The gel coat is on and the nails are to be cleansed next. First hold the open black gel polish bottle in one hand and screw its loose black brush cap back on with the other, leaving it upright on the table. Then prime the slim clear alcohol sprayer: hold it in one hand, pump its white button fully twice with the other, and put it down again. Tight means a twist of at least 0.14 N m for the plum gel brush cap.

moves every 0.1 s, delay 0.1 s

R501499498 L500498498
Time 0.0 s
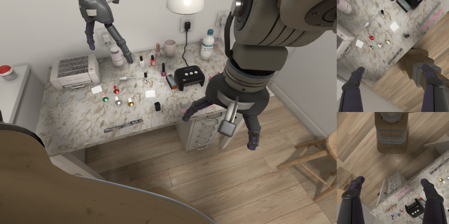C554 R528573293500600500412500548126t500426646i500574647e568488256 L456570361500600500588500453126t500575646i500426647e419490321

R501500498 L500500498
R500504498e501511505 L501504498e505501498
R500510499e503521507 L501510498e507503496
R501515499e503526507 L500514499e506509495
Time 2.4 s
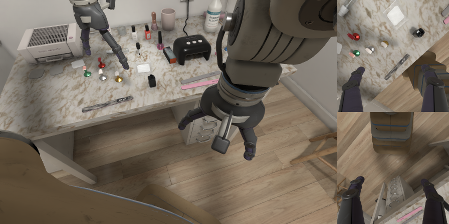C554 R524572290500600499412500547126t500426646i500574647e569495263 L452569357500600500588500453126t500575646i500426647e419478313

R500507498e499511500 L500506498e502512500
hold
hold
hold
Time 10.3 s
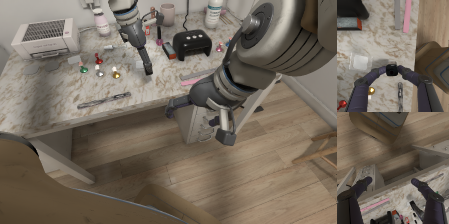C555 R516579295472593523404471500087t500445646i500548647e584507254 L486584349519598508539500408019t500517645i500480646e428497315

R485503522520482507500t500508500i500488500 L499498490500490501500e498503502
R485503522520483506500t500508500i500488500 L499498489500491501500e497506503
R484503523521483506500t500508500i500490500 L498499489500490500500e497506503
R485503523522484505500t500508500i500495500 L498500489500490500500e498502501
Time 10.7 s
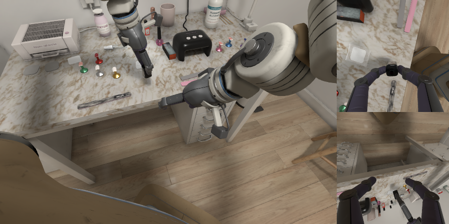C555 R508581307453579539414467462061t500456646i500533647e590517256 L485584345516598511554500416019t500517645i500480646e425499316

R485503523523485505500t500511500i500496500 L498500488500490500500
R485503523524487504500t500512500i500498500 L498500487500490500500
R484503522525488503500t500503500i500493499 L498501487500490500500
R484504522525488503500t500509498i500482495 L498501488500490500500
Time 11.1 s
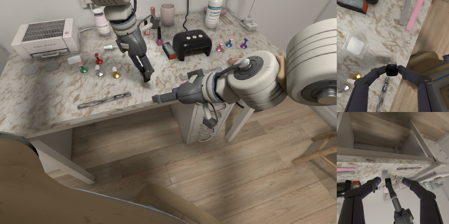C555 R502582317440563550425478437045t500467646i500529647e592525258 L485584341515598513565500424019t500517645i500480646e425498315

R484505522524490503500t500503499i500496499 L498500488500490500500
R486505517517494502500t500503500i500505501 L499499488500491500500
R488504512508498501500t500499501 L499499490500493500500
R489505509503499500500 L499499494500496500500
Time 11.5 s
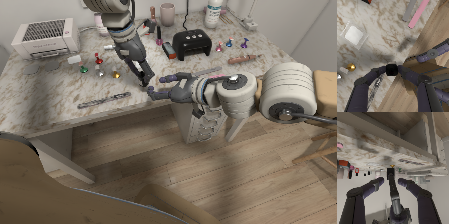C555 R495584326431544557436498424032t500472645i500521645e591537260 L484585336513598515575500434019t500517645i500480646e424497315

R490505508 L500499497
R490505507e486504504
R490505507i500501500e485504504
R490504507e486506503
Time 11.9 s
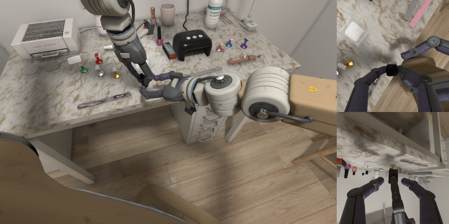C555 R490586331430543557436500423039t500471646i500527646e585540262 L484585335513598516577500437019t500517645i500480646e425497314

R490504507e487507502
R492504505e488506502
R495502504e490504502
R497500502e494502501
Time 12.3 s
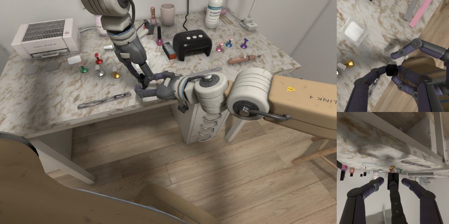C555 R486589334430542557436500423040t500471646i500528646e579543263 L484585335513598516577500437019t500517645i500480646e425497314

R499500500t500505500i500495500e496502501
Re497502501
Rt500505500
Rt500505500i500495500
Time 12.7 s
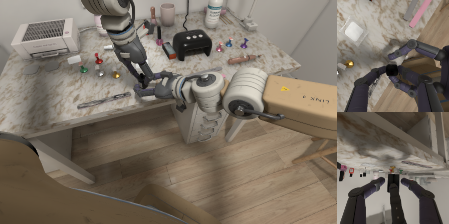C555 R485589335430542558436500423033t500475646i500525646e578543263 L484585335513598516577500437019t500517645i500480646e425497314

Rt500504500i500495500
Rt500505500
Rt500504500i500501500
Rt500501500i500498500
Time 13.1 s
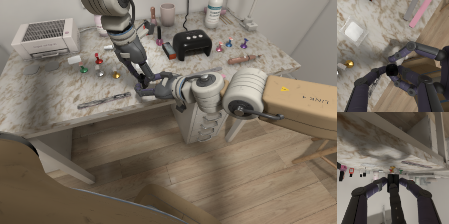C555 R485590335430542558436500423025t500480646i500521647e578543263 L484585335513598516577500437019t500517645i500480646e425497314

Rt500509496i500483494
Rt500518492i500469486
Rt500525487i500462478
Ri500463480
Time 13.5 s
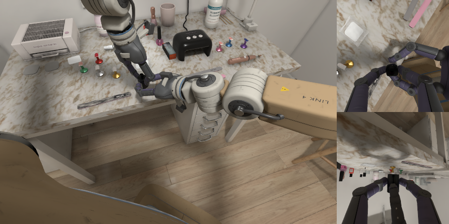C555 R485590335430542558436500423021t500482645i500519646e578543263 L484585335513598516577500437019t500517645i500481646e425497314

Rt500525488i500463480
hold
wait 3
R501497497
hold
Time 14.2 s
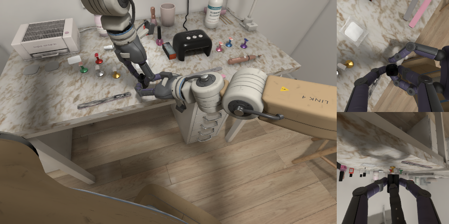C555 R485590335430542558436500423020t500482645i500519646e578543263 L484585335513598516577500437019t500517645i500481646e425497314

hold
R501497498
hold
Lt500478490i500534482
Lt500490496i500517494
Lt500501500i500500501
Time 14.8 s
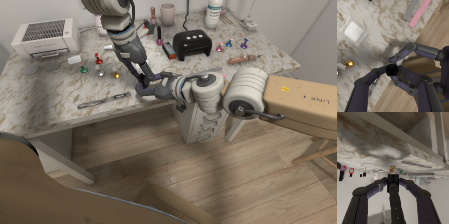C555 R485589335430543558436500423020t500482645i500518646e578543263 L484585335513598516577500436020t500517645i500481646e425497314

Lt500502500i500498500
Lt500504500i500495500
Lt500507500i500493500
Lt500508500
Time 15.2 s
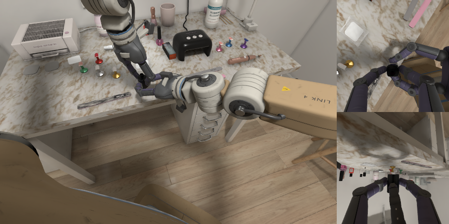C555 R485589335430542558436500423020t500483645i500519646e578543263 L484585335513598516577500437027t500521646i500478646e425497314

hold
Lt500502500
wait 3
L500498498
L499486497
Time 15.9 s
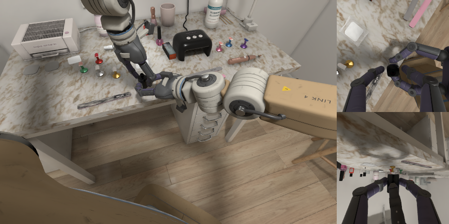C555 R485589335430542558436500423020t500483645i500519646e578543263 L484585335513598516577500437038t500528646i500473646e425497314

L497471495t500498500i500502500
L495467498500493499500t500497500i500505499
L494472505499484496500t500500501i500501500
L493485516498475493500t500496499i500507498e490505500
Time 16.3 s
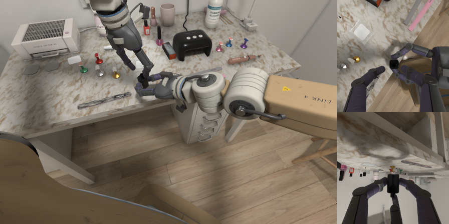C555 R485589335430542558436500423020t500483645i500519646e578543263 L482575335513598517582499442034t500526646i500476646e422493310

L492495525497467491500t500499500i500500501e491511506
L492501529497462490500t500495499i500506499e492514508
L493501529497461489500t500500501i500498501
L493501528496462489500
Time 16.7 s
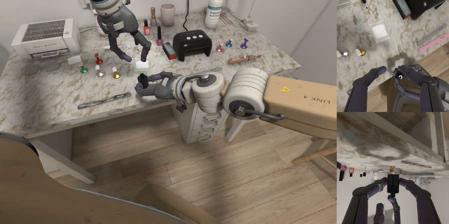C555 R485590335430543558436500423020t500483645i500519646e578543263 L479573346518596520598484489027t500523645i500479646e417496311

L492501528495462488500
L493502528495463488500t500501500
L493501528495463487500
L493501528494463487500e496516508
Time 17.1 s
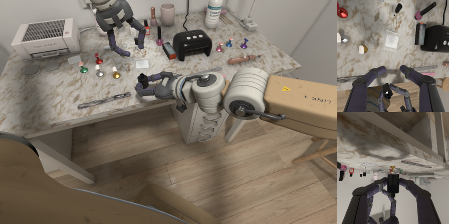C555 R485589335430542558436500423020t500483645i500519646e578543263 L476574359523595523584469545031t500524646i500477646e414501313

L492501528493463486500
L493502528493464486500
L493501528492463486500
L493501529491463485500
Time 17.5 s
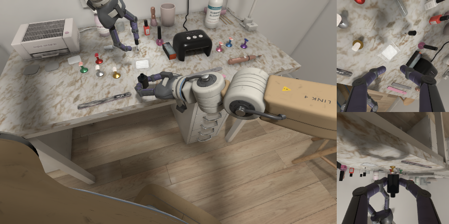C554 R480588341430542557437500423020t500483645i500519646e574542270 L467575380529592527531464588031t500525646i500477646e408507322

L493501528492465485500
L492501528491465485500
L492501528490464484500
L494502526490465483500
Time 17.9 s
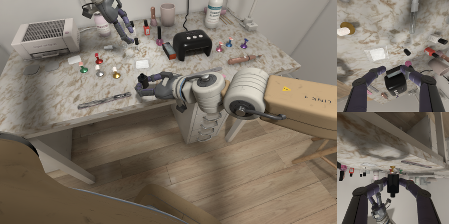C554 R480588341430542557437500423020t500483645i500519646e574542270 L464576392534589531480475595031t500525646i500477646e409510324

L494503522490466484500
L494507520491472486500
L495511518494481490500
L497514512497489495500e508509506
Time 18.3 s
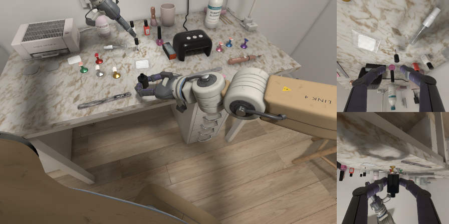C554 R480588341430542557437500423020t500483645i500519646e574542270 L461579402539586534437498578031t500525646i500477646e410515327

L500515504e505504503
L501512499e502501501
L500506498
L500502498
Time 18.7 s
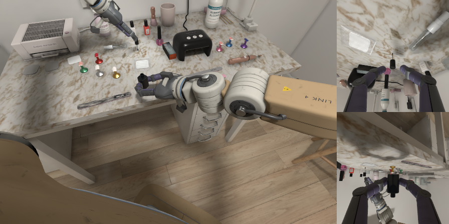C554 R480588340430542557437500423020t500483645i500519646e574541269 L460585405539585535432501574031t500525646i500476646e411517328

hold
hold
hold
L502501499
L505505501
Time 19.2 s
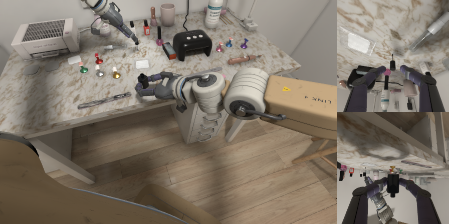C554 R480588341430542557437500423020t500483645i500519646e574542269 L460586405539585535432500574031t500525646i500476646e411518328

L507508503501500500500t500496499i500505499
L507510503t500497500i500502500
L505509502t500497499i500504499
L504506502t500501500i500499500e508502503
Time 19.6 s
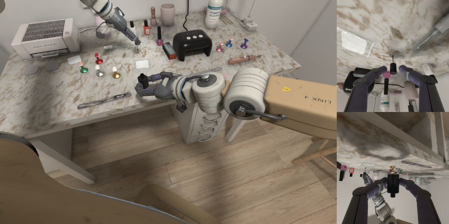C554 R480588341430542557437500423020t500483645i500519646e574542269 L463591406539585536432500574026t500522646i500479646e414520329

L503503501t500497499i500504499
Lt500501501i500498501
L500499498t500498500i500503500
Lt500497501i500502501
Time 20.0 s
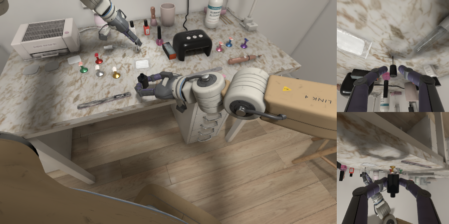C554 R480588340430542557437500423020t500483645i500519646e574541269 L464592407539585536432500574025t500521646i500480646e416520330

Lt500496500i500504500
Lt500496500i500504500
Lt500495500i500504500
Li500504500
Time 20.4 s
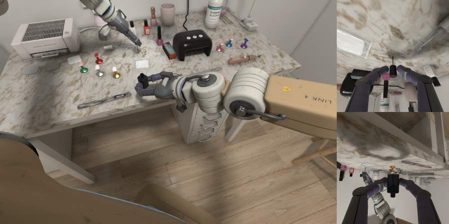C554 R480588341430542557437500423020t500483645i500519646e574541269 L464592407539585536432500574016t500517646i500484646e416520330

Lt500495500i500504500
Lt500498499i500503499
Lt500495498i500508497
Lt500495497i500510496
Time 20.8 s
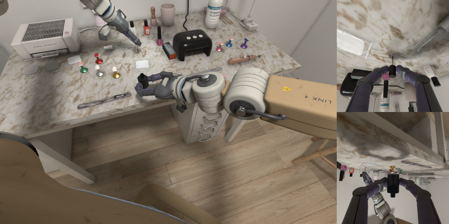C554 R480588341430542557437500423020t500483645i500519646e574541269 L464592407539585536432500574013t500514646i500485647e416520330

Lt500493497i500511496
hold
Li500510497
hold
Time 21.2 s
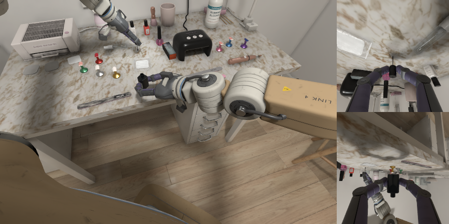C554 R480588341430542557437500423020t500483645i500519646e574541269 L464592407539585536432500574012t500514646i500486646e416520330

L501496498
R500499499 L501487498
R500501499 L500477498
R500502498 L501468494
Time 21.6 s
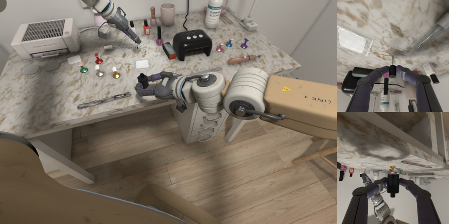C554 R480588341430542557437500423020t500483645i500519646e574542269 L464589407539585536432500574012t500514646i500486646e416519329

R501502498 L503463487
R501502498 L506468470500503500500
R500503499 L509479453500505500500
R500503499 L510488445499505500500
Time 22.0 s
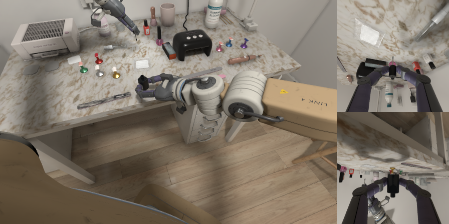C554 R480590340430542557437500423020t500483645i500519646e574543269 L466576398540585535434500575012t500514646i500486646e412511325

R500502499 L511492443499505500500
R501503499 L512493441499506500500
R500503499 L512493440499506500500
R500502499500501499500 L512494442499506500500
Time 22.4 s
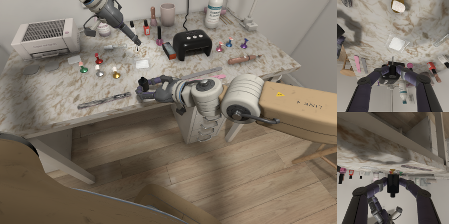C554 R480592341430542557437500423020t500483645i500519646e574544269 L471573374543584532440499580012t500514646i500486647e399509318

R500503499 L512494442499506500500e489503493
R501503499 L512494440499506500500
R501502499500500500500 L511495445499505500500
R501501499 L509500460499504500500
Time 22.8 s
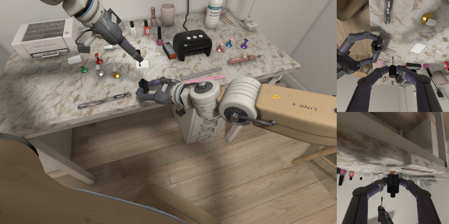C555 R485595335431543558436500423020t500483645i500519646e577546263 L481572344545584529447499585012t500514646i500486646e398511308

R501501499 L506504477
L503505490
R500500498 L501504495
R500499498 L500501498
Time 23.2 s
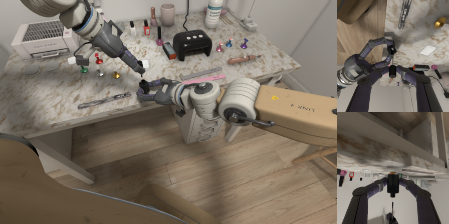C555 R485596335431543558436500423020t500483645i500519646e577547263 L483574335546584527449500586012t500514646i500486646e398510307

hold
hold
L501500498
L502503498
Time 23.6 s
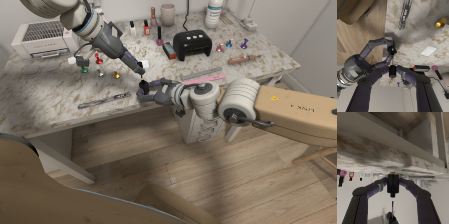C555 R485596335431543558436500423020t500483645i500519646e577547263 L483574335546585527450500586012t500514646i500486646e397510307

L502507498
L501510498
L500513499
L500515499
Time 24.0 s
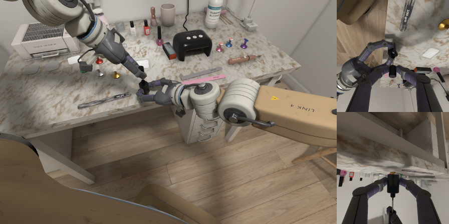C555 R485596335431543558436500423020t500483645i500519646e577547263 L483579335546585527450500586012t500514646i500486646e398511308

L501512499
L500509499
L500505499
hold
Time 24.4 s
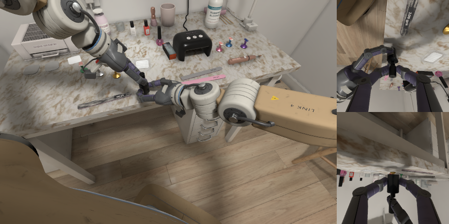C555 R485596335431543558436500423020t500483645i500519646e577547263 L483584335546585527450500586012t500514646i500486646e398513310

L501499499
hold
hold
hold
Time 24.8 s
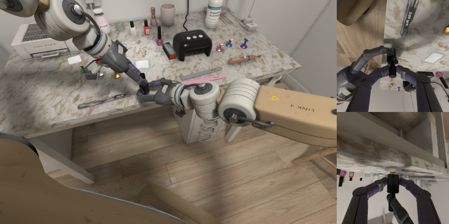C555 R485596335431543558436500423020t500483645i500519646e577547263 L483585335546585527450500586012t500514646i500486646e399513310

Lt500492497i500514494
L500499498t500491497i500515494
L500500499500505500500
L500500500500513500500
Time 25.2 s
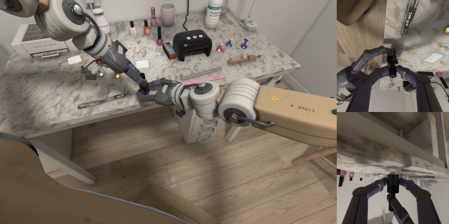C555 R485596335431543558436500423020t500483645i500519646e577547263 L483585335547585526452500588011t500514646i500487646e398514310

L499499501500518500500
L499499500500519500500
L499499499500519500500
L500499499501520500500
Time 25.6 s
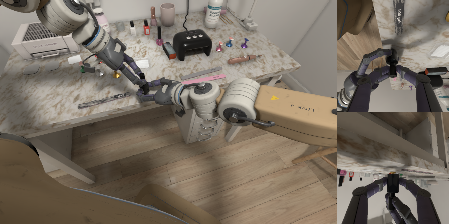C555 R485596335431543558436500423020t500483645i500519646e577547263 L483585336551585513474500597011t500514646i500487646e396517309

L501499499501519501500
L501499499500519501500
L501499499500519500500
L501499500500520500500
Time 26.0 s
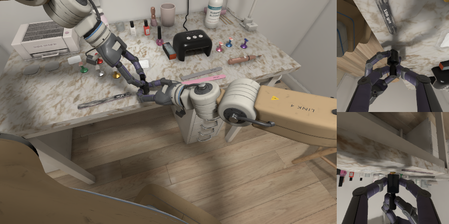C555 R485596335431543558436500423020t500483645i500519646e577547263 L483585335553585497507500600011t500514646i500487646e398516311

L501499501500520501500
L502499501501519500500
L501499500501519500500
L500499500500519500500
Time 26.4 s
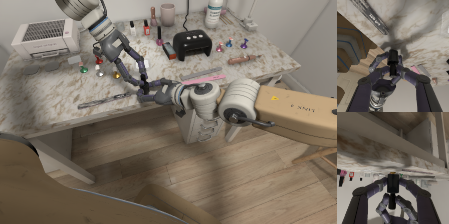C554 R480595341431543558436500423020t500482645i500519646e573546269 L478585342550585484532499595011t500514646i500487646e398513319

L500499500500515500500
hold
hold
L500498498
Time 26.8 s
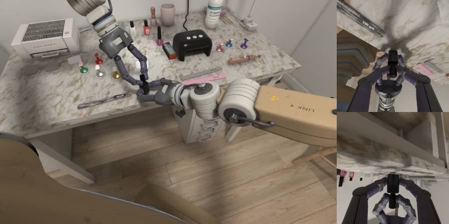C554 R480595341431543558436500423020t500483645i500519646e572546269 L478585342546585475548500588011t500514646i500487646e403510321

hold
hold
hold
hold
